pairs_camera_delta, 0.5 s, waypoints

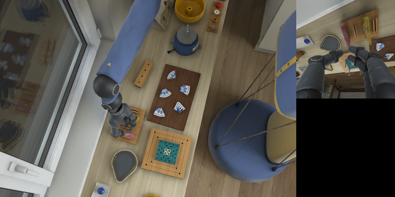R -99 134 1492, 14 50 85, 62 -72 32, 12, tips 0 -18 176, 15 17 178, -15 17 178. Camera 1625, -5 -33 -94

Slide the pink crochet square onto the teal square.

position x=-23 y=+8 z=+22 rotation rx=+8.6 ry=-13.7 rz=-18.7 thumb thumb_x=+0 thumb_y=+0 thumb_z=+0 index index_x=+0 index_y=+0 index_z=+0 middle middle_x=+0 middle_y=+0 middle_z=+0
